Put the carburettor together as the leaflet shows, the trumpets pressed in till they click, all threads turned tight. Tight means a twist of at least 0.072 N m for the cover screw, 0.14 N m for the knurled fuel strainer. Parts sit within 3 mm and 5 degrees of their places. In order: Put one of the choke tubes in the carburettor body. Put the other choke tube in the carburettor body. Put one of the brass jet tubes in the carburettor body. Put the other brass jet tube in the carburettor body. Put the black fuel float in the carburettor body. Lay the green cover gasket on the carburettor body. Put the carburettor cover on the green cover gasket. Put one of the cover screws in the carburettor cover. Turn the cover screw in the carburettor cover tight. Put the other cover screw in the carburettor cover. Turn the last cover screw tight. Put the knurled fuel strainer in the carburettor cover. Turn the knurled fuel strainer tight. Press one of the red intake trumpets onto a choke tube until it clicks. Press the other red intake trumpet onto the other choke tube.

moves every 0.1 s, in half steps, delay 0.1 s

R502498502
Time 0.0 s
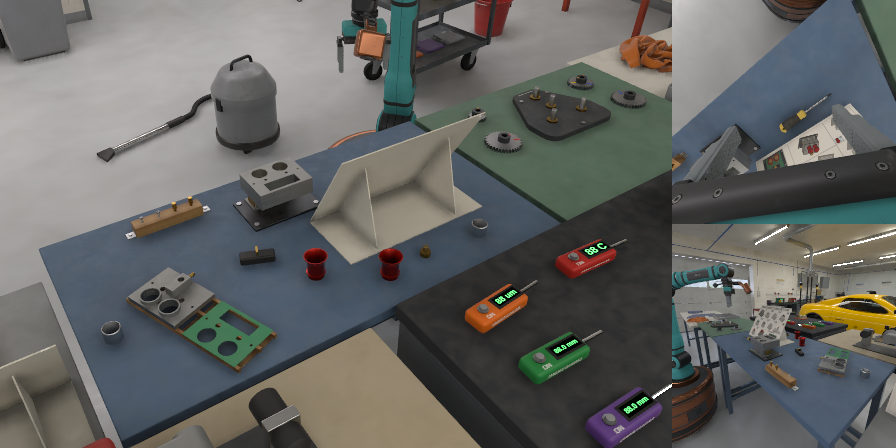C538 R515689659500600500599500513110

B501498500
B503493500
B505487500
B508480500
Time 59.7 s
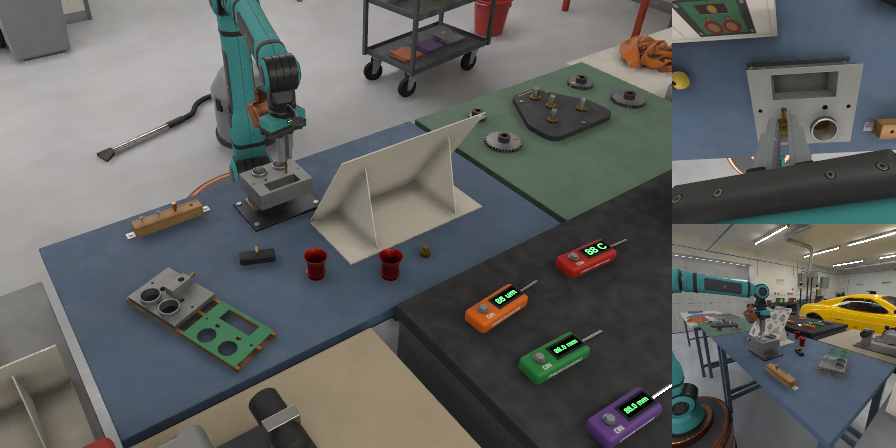C538 R463723600501600498425499433010

R499512501
R499510501
R499512501
R500512503
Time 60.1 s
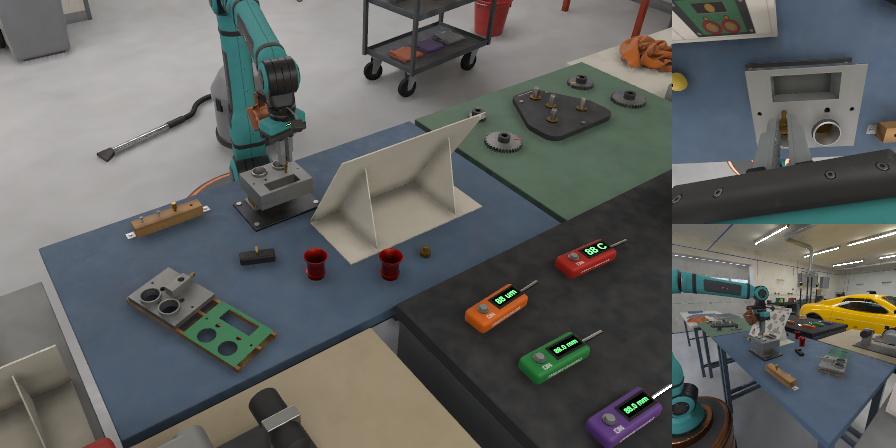C538 R463726601501600498425499433010

R500512503
R500512503
R499512501
R500512500
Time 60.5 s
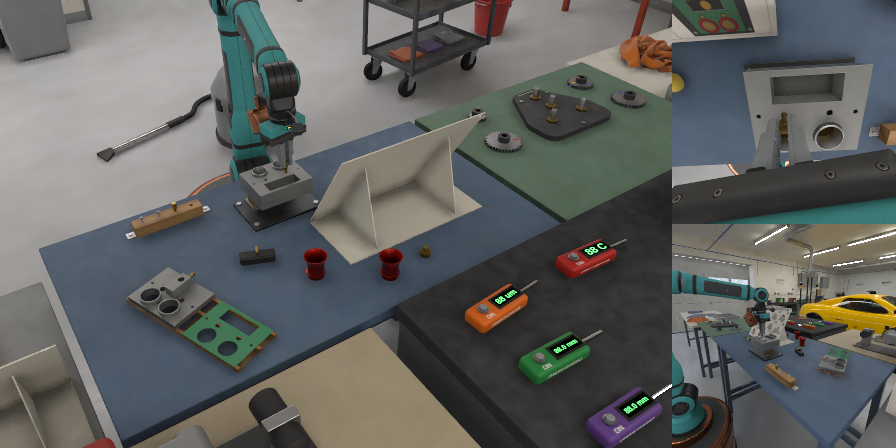C538 R463728601501600498425499433010

R500512500
R499512501
R499512501
R500512503
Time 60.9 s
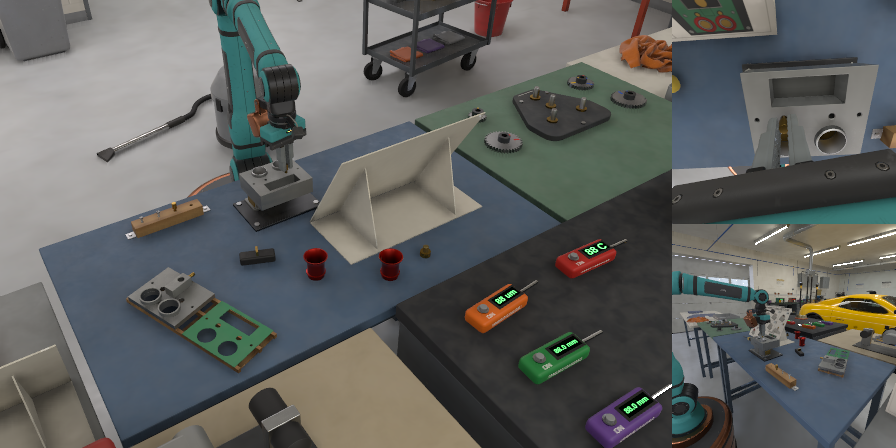C538 R463731601501600498425500433010

R500512503
hold
hold
hold
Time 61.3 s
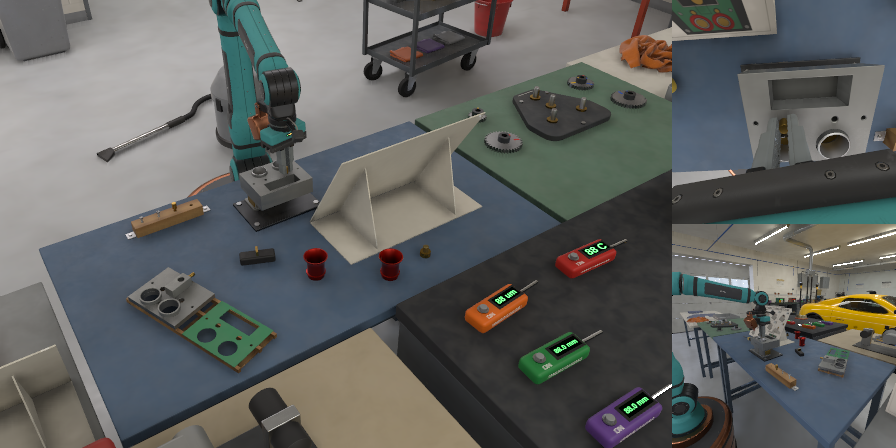C538 R463732601501600498425500433010

R499498501
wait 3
R499498501500500500510
hold
R499500501
R500500503499500501500
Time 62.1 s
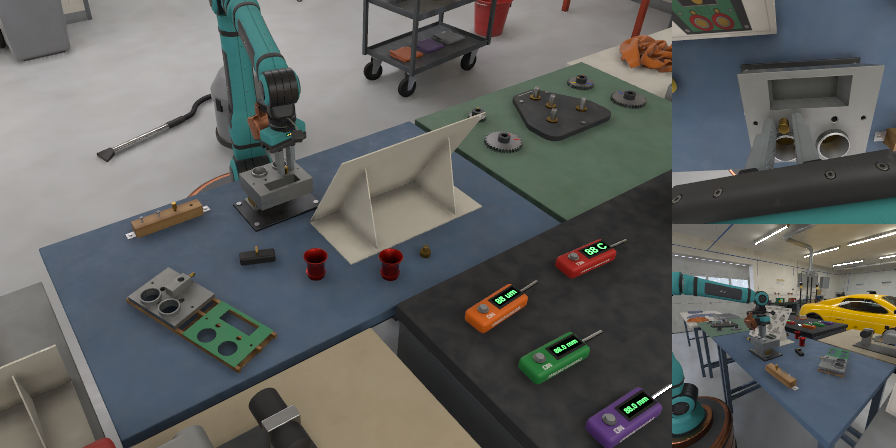C538 R463732600501600498425500433020

hold
hold
hold
R500482500
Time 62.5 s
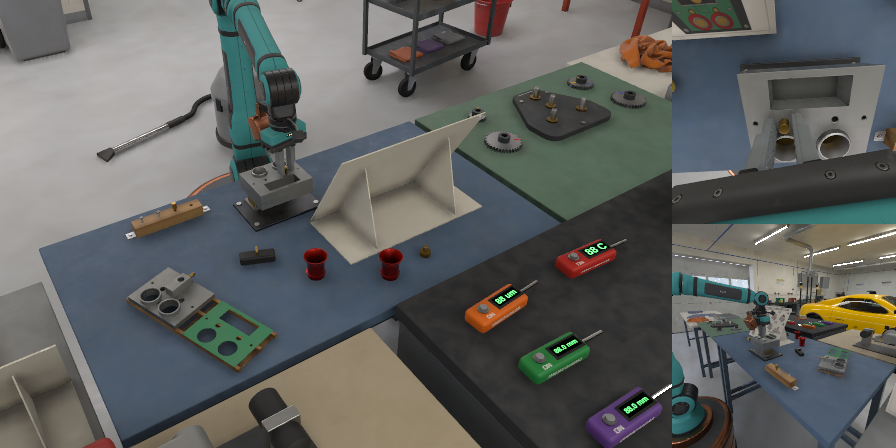C538 R463733601501600497425499433020

R496468499
R477462496
R451466491500504500503
R415474484501506499500
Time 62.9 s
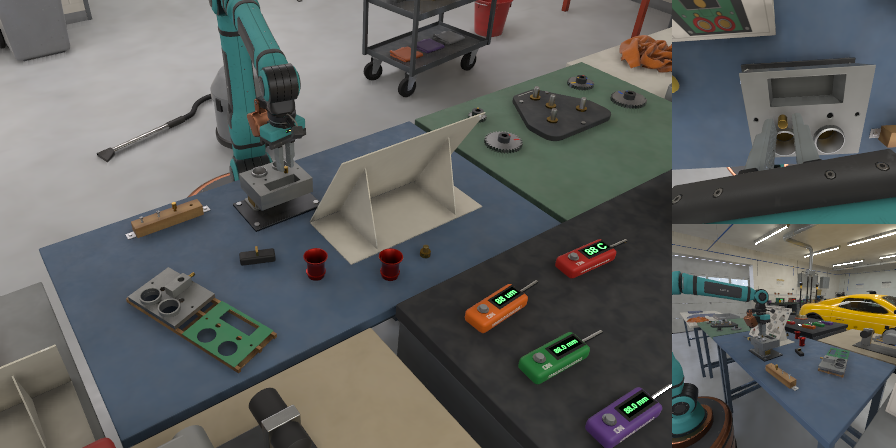C538 R461728600501600497425499433022

R384482477501508499500
R365494473502510501500
R357502471502510501500
R354508470500510503500
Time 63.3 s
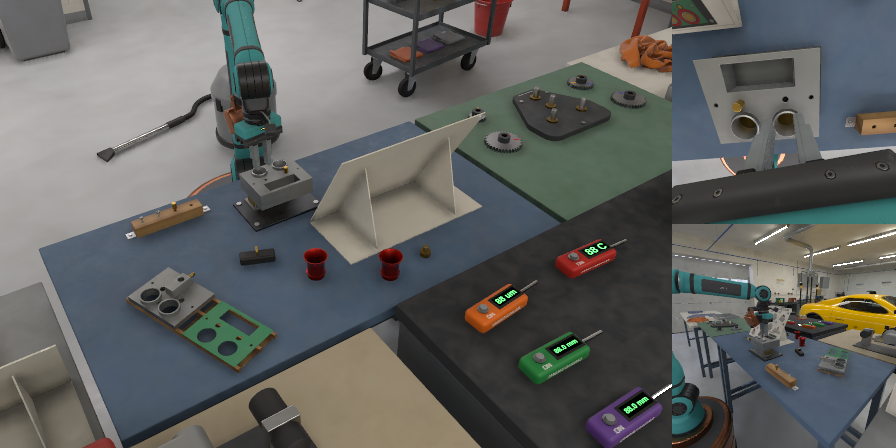C538 R443726596502600498422500437023

R353512470500510503504
R352518469500510503500
R353526469500510503503
R355534471502510501500
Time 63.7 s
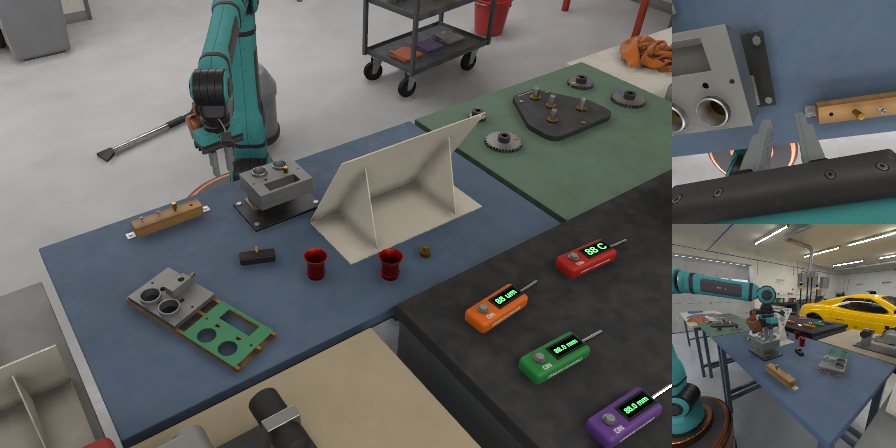C538 R418728590502600499419501442028

R362542473500510503500
R387554478501510503500
R415558484501508503500
R451544492
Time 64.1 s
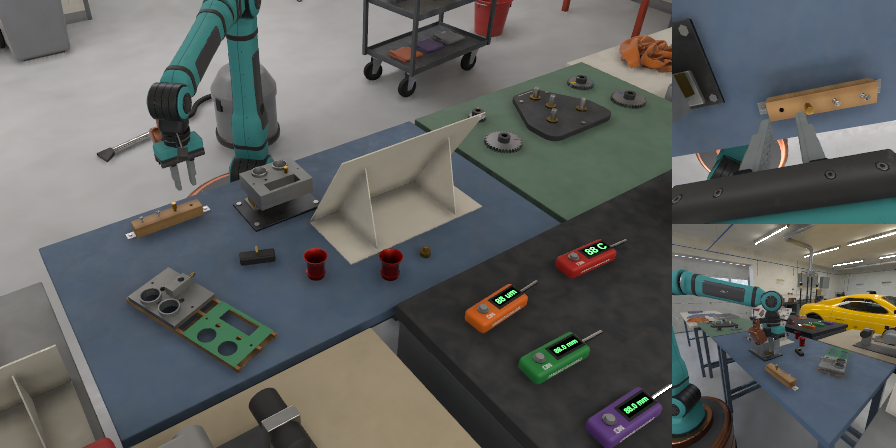C538 R397736586502600500416501446028

R478524498501502503500
hold
hold
hold
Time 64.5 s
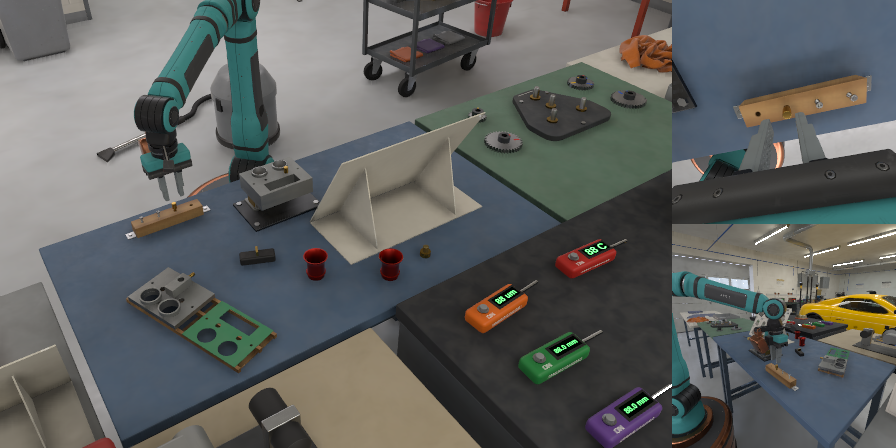C538 R392740585501600500415500447028

R500498500
R498506499
R496522495
R496534495
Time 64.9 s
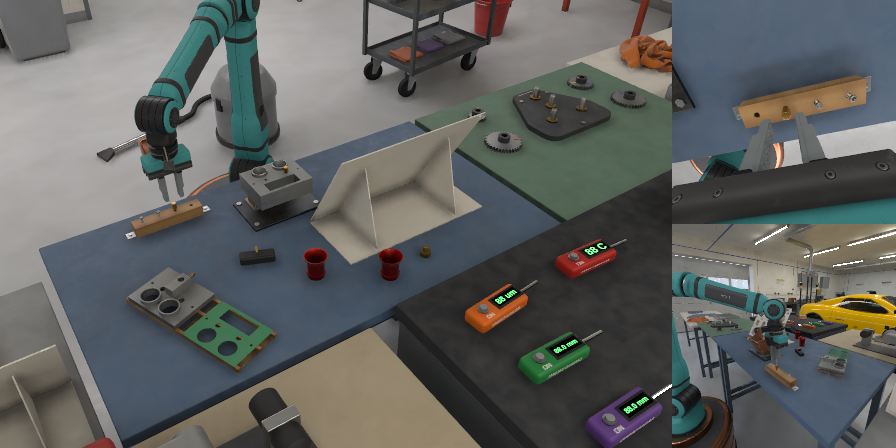C538 R392742584500600500415500447028

R497538498
R500530500
hold
hold
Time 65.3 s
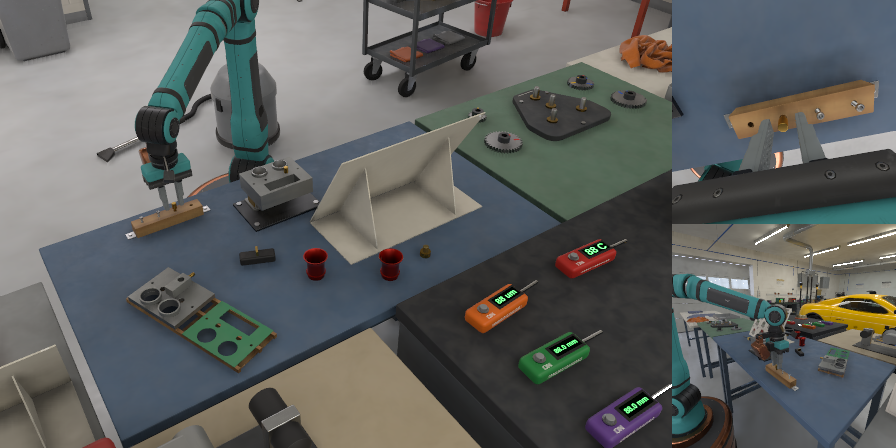C538 R391748584500600500415500447028

R501500503
R501498503499500502472
hold
hold
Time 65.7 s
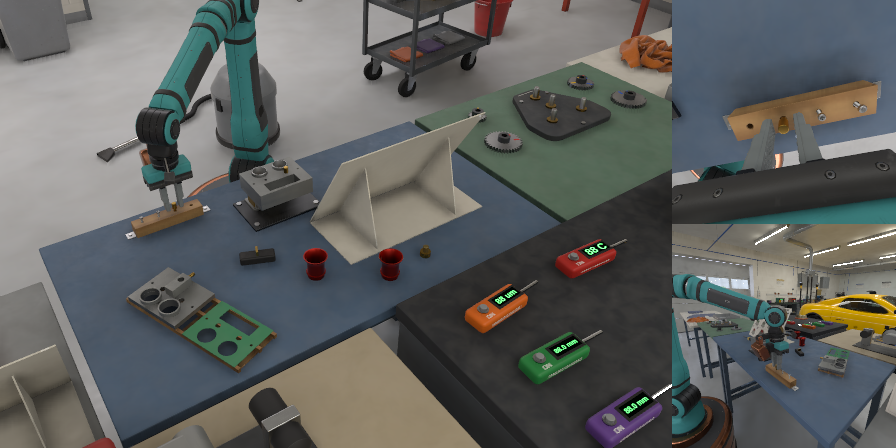C538 R391748584500600500415500447011

R502498501500500500500
hold
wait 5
R501464503
R505430503
